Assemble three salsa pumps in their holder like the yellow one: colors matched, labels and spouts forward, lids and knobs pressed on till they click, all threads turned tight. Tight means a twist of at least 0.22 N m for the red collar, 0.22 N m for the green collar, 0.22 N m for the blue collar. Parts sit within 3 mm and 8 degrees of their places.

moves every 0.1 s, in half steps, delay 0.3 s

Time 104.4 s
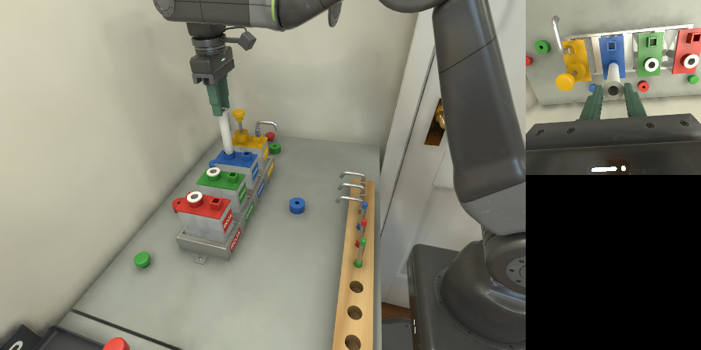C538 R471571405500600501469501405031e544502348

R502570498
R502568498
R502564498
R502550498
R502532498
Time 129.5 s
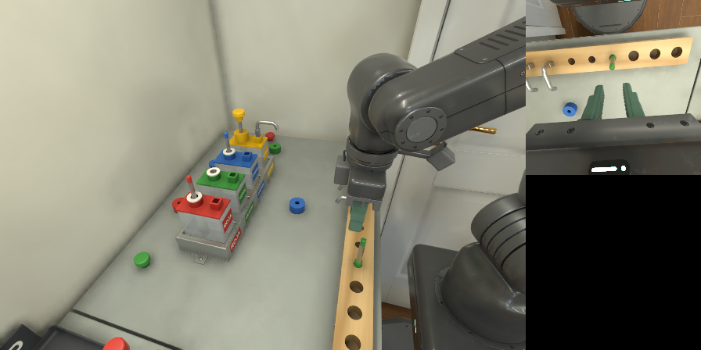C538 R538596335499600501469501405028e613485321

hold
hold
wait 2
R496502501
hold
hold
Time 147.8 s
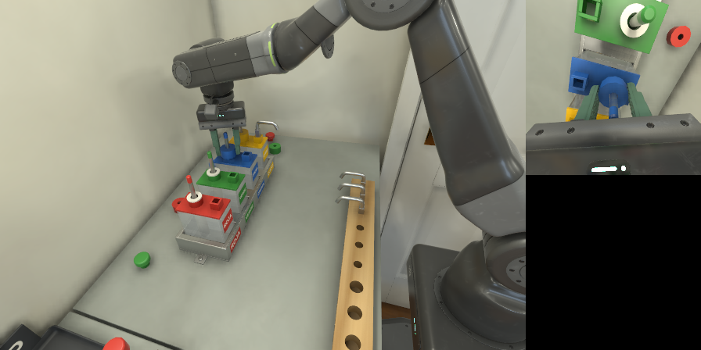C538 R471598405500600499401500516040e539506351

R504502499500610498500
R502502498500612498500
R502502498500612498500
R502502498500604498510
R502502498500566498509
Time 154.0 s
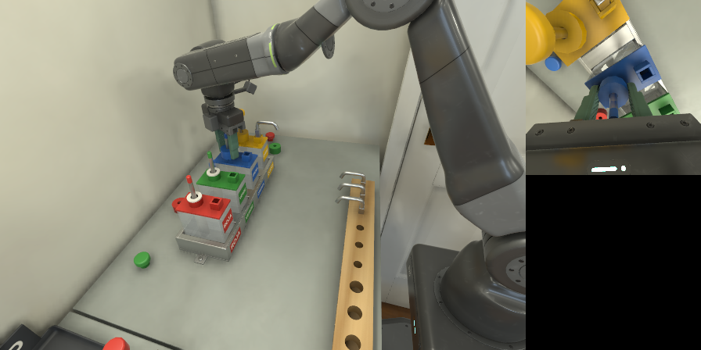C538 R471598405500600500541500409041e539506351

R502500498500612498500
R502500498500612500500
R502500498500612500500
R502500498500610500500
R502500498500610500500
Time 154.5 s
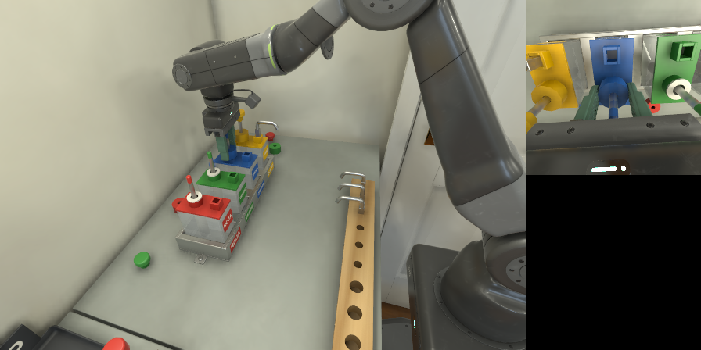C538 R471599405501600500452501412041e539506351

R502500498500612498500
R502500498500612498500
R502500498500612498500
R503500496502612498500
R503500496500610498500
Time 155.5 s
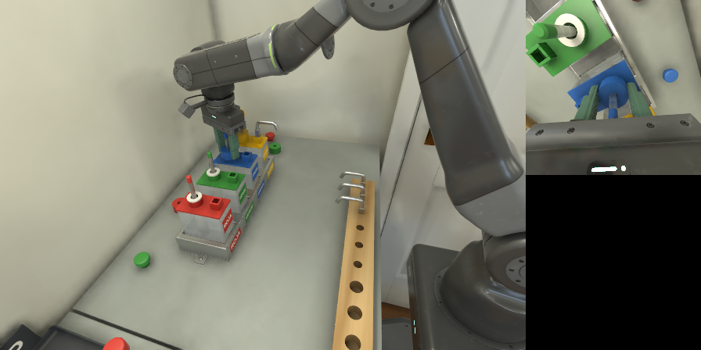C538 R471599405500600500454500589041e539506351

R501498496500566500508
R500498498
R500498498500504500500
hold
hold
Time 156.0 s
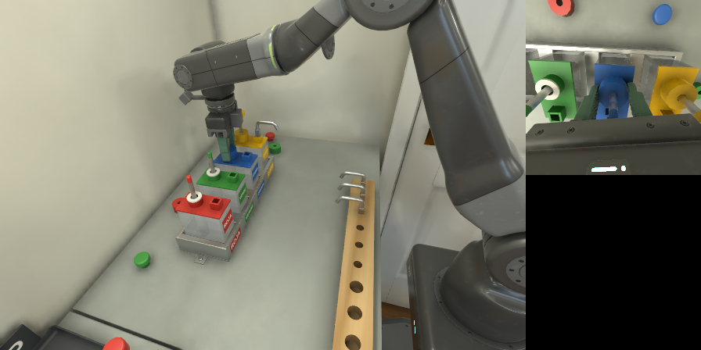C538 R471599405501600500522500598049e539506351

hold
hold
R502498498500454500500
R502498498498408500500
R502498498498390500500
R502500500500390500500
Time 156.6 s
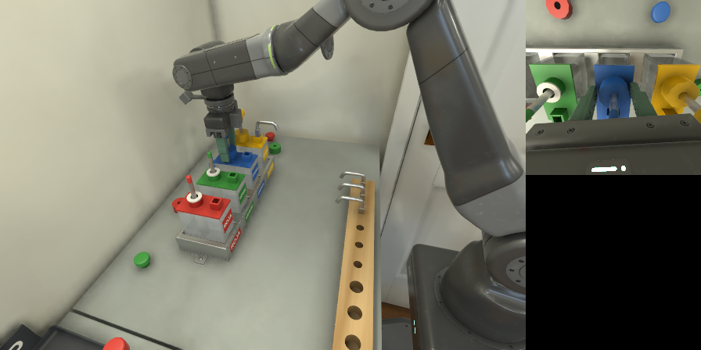C538 R471599405501600500499500600049e539506351

R502498498500388500500
R500498498498388500500
R500498498498390500500
R502500498500390502500
R502498498500388502500
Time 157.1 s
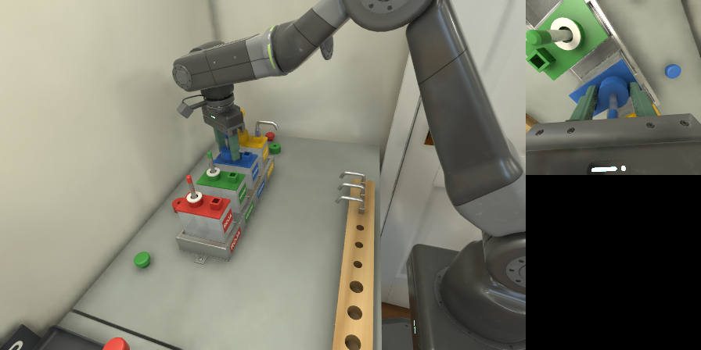C538 R471599405501600500414501551049e538507351

R502498498500388500500
R502498500498390500500
R502498498498390500500
R502498498500390500500
R500498498500388500500
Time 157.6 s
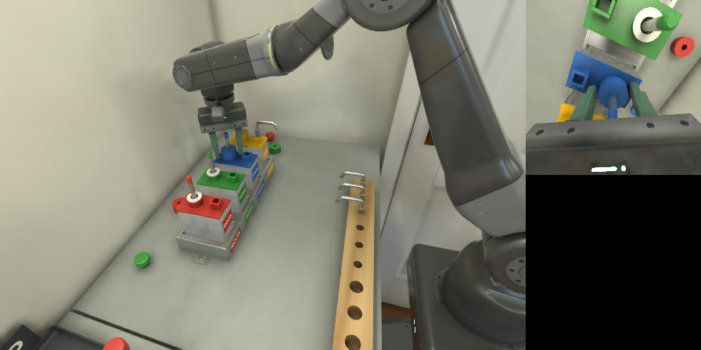C538 R471599405501600500407501462049e538506351

R500498498500388500500
R502500498500390500500
R502498498500390500500
R502498498498388500500
R502498498498388500500
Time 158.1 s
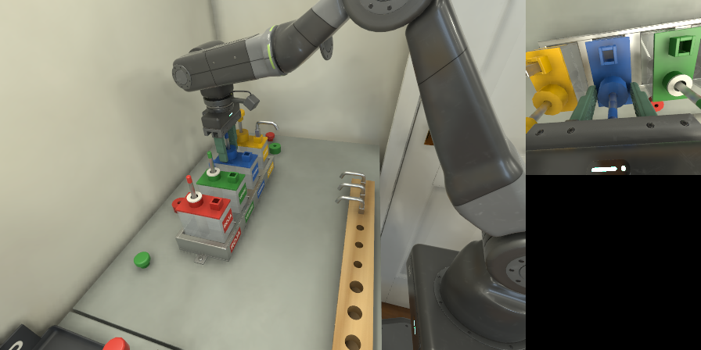C538 R471599405501600500494500400049e538506351

R502500500500390500500
R500498498500390502500
R500498498498388502500
R502498498500388500500
R502500498500390500500
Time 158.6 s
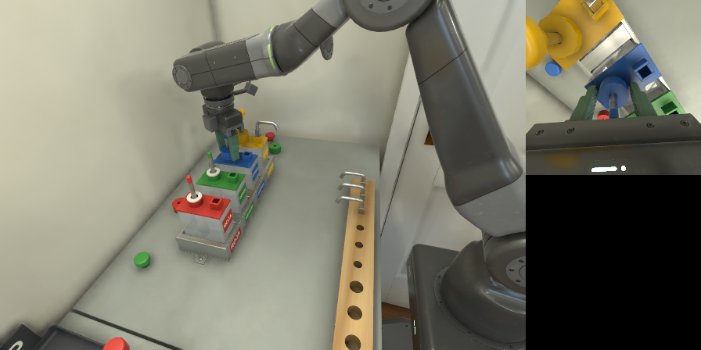C538 R471599405501600500576499435049e538506351

R500498498500390500500
R502498500500390500500
R502498498498388500500
R502498498498396500500
R500498498500434502500
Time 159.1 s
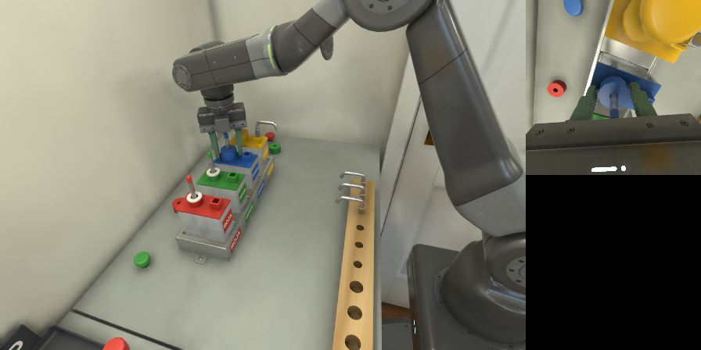C538 R471599405501600500591499542049e538506351

hold
R502498498500496500500
R502500498500500500476
hold
hold
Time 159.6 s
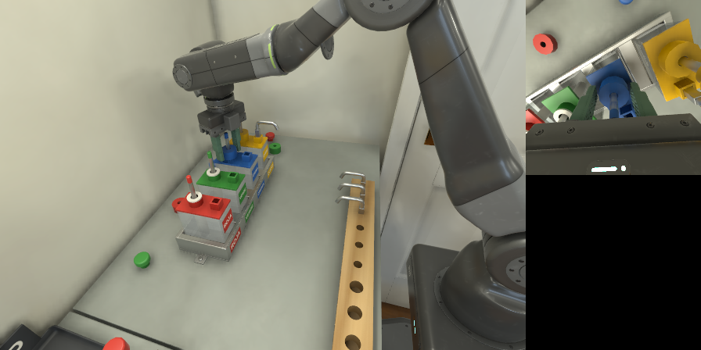C538 R471599405501600500567500574049e538506351

hold
hold
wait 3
R502498498500542500500
R502498498500582500500
R502498498500598500500
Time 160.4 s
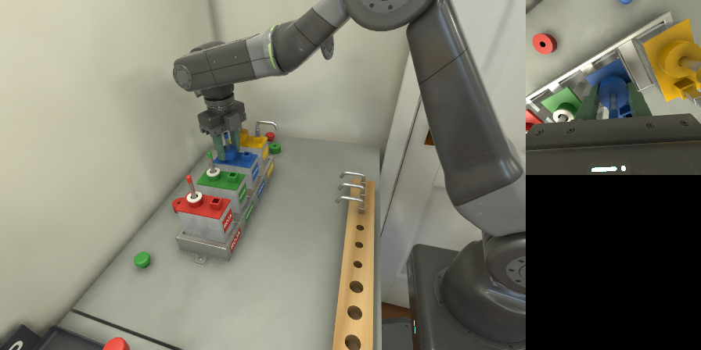C538 R471599405501600500568500574040e539506351

R502498498502598498500
R502498498502600498500
R502498498500600498500
R502500498500600500500
R502500498500600498500
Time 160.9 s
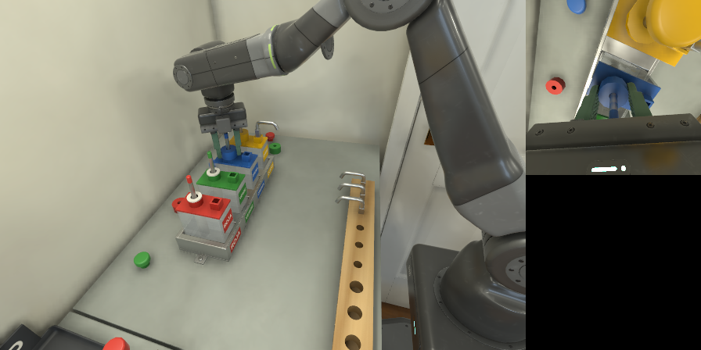C538 R471599405500600500600500498040e539506351

R502500498500600498500
R502500498500600498500
R504500499500600498500
R504500499500600498500
R505500497500600498500
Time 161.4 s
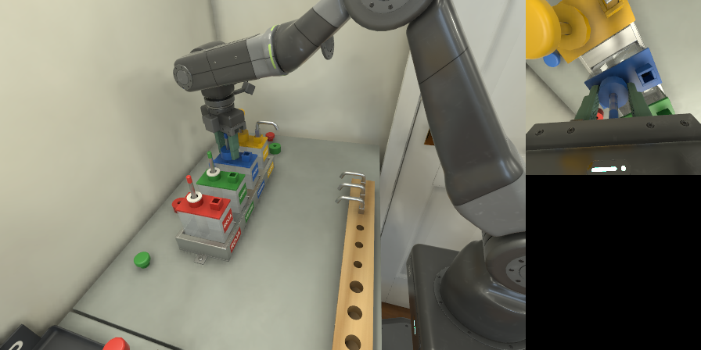C538 R471599405500600500559500419040e539506351

R503498496500596498500
R502498498500582498500
R502498498498562498500
R504498499498538498500
R504498499500520498500
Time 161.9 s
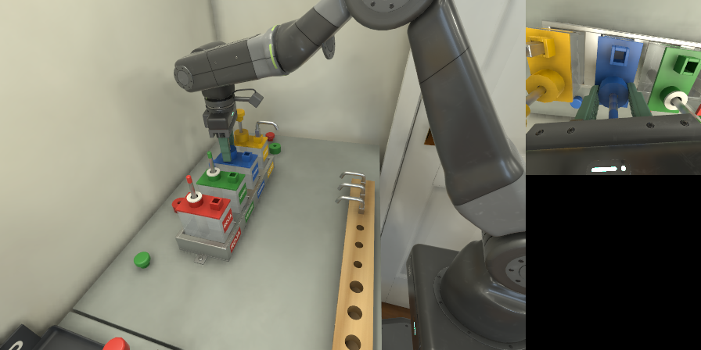C538 R471599405500600500476500403040e539506351

R505498497500512498500
R503498496498508498500
R502498498498508498500
R502498498498508498500
R502498498500510498500
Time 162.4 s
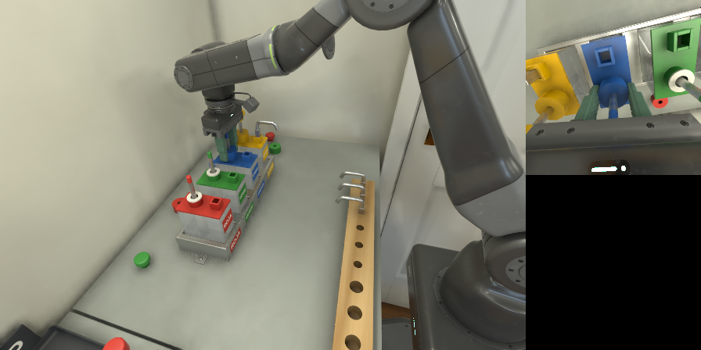C538 R471599405500600500456500410040e539506351

R503498496500510498500
R503498496500510498500
R504498499498508498500
R504498499498508498500
R502498498500510498500
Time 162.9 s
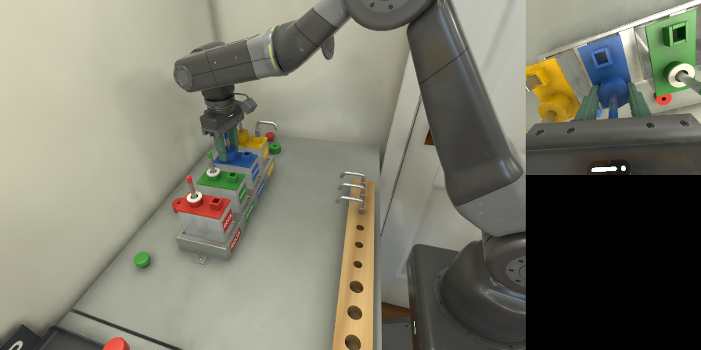C538 R471599405500600500447500415040e539506351

R503498496500518498500
R502498498500524498500
R502498498498528498500
R502498498498528498500
R505498497500530498500
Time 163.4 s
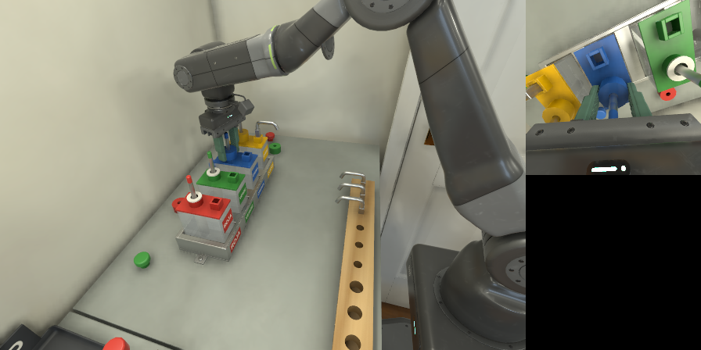C538 R471599405500600500437500423040e539506351

R503498496500528498500
R502498498500494500500
hold
R502498498500492500500
hold
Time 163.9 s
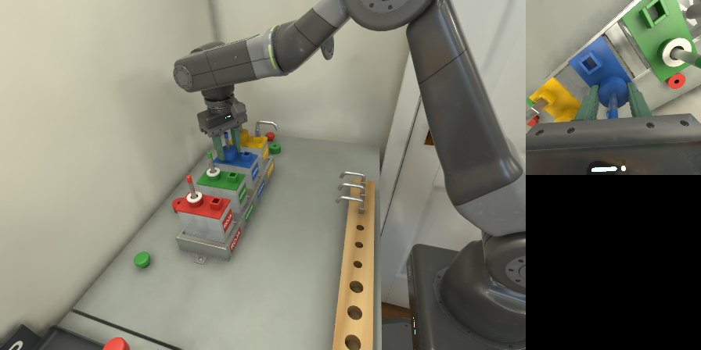C538 R471599405500600500426500433040e539506351

hold
R502498498500510500500
R502498498500522500500
R500498498500518500500
hold
hold
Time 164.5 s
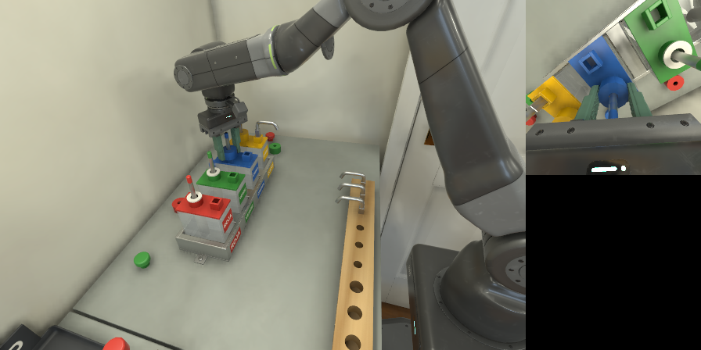C538 R471599405500600500423500436040e539506351

R500498498500500500500
R498498500500496500510
R498498500500494500500
hold
R502498498
hold
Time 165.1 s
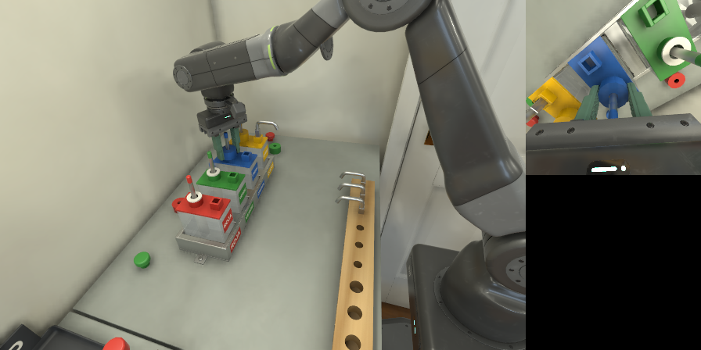C538 R471599405500600500424500435048e538507351

hold
R502474498
R502448498500500500508
R502418500
R505402505500496500500
R516400521500488500500
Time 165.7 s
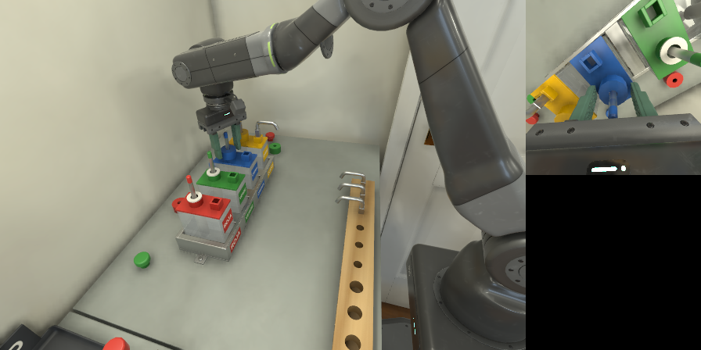C538 R471594405500600500424500435050e540505350

R529416542500482500500
R538448560500474500500
R544480571500466500500
R549496578500464500500
R553500579500464500500
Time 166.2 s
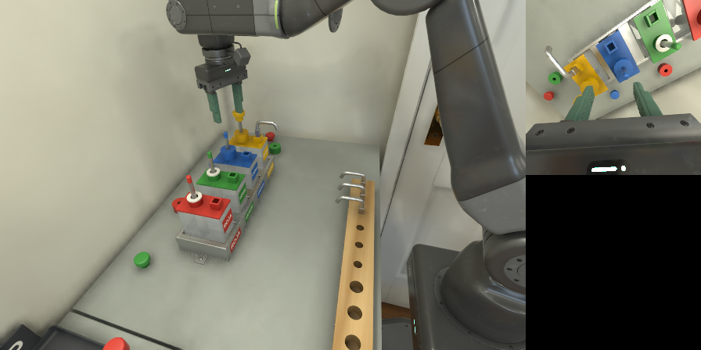C538 R477572416500600500436500423058e545503352

R550502574502466500500
R543514567502468500500
R538540558500470500500
R535570553500474500500
R532588548502478498500
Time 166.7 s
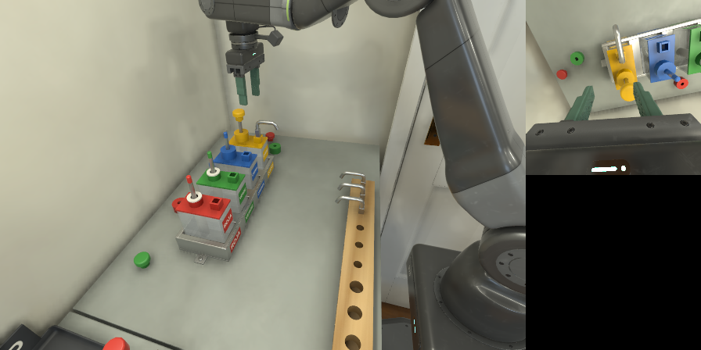C538 R489573434500600500460500408058e548506362

R531592544502478500500
R529594542500480500500
R529594540500480500500
R526596537502482500500
R525592533502484500500
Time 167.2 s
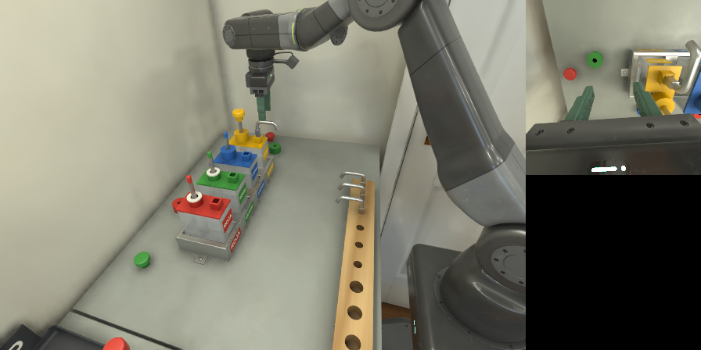C538 R498599449500600499483499401058e546512373

R516574523502488500500
R510552512500494500500
R504524503
hold
R501496496502500500500
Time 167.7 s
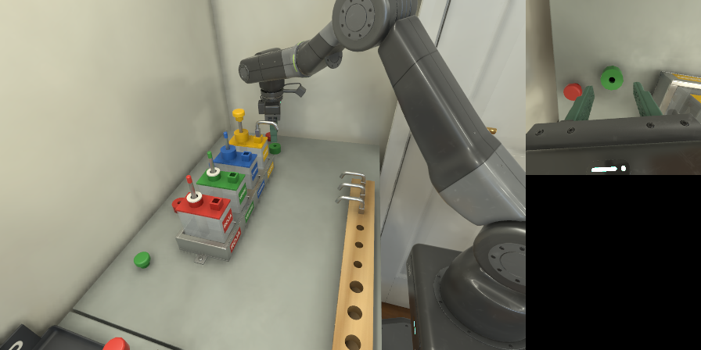C538 R502618456500600500494500400058e544521382

hold
hold
R500508498500494500500
R500520498500488500500
R498534498500486500500
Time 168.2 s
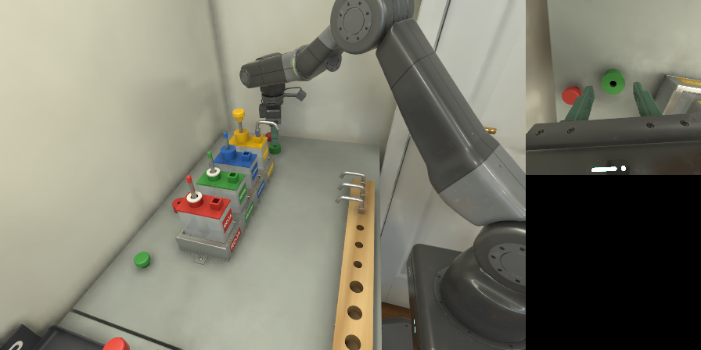C538 R503619456500600500494500400058e544521382

R498540498500488500500
R500538498500492500500
R502526498
hold
R500502498
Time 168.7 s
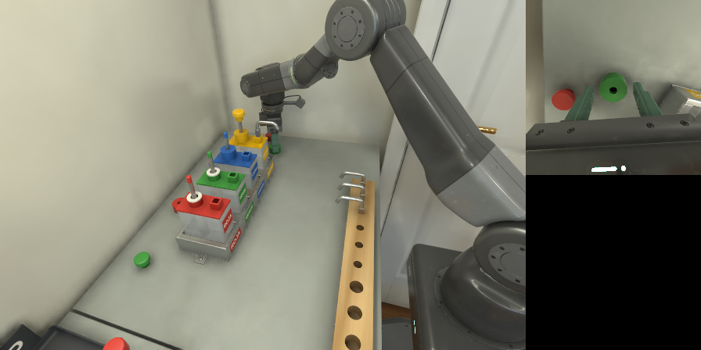C538 R502628456500600500504500400058e542525384

hold
hold
R501498496500500500467
hold
hold
R502496498
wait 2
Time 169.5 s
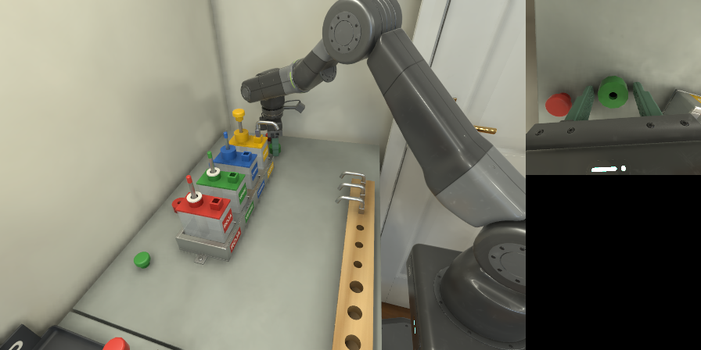C538 R502630456500600500505500400056e541525385

R500494498
R500474498
R500450498
R499420494502498500500
R496400487500496500500
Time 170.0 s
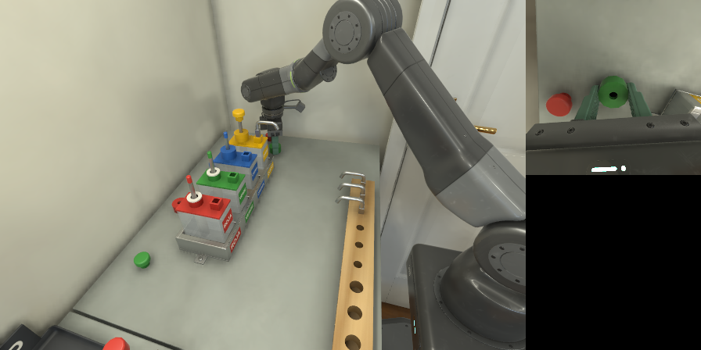C538 R502628456500600500505500400040e542525384

R489392472500490500500
R483396460500484500500
R477402449500480500500
R474408442500476500500
R472408440500476500500
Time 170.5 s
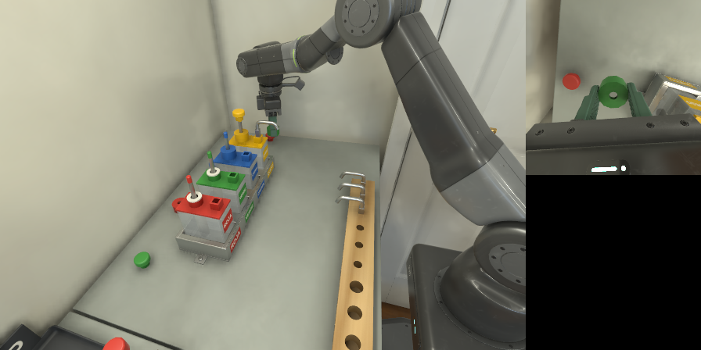C538 R500603451500600500512500401040e546514376

R470408440500476500500
R471412438498474500500
R471422436498474500500
R471446436500474500500
R469470435500474500500
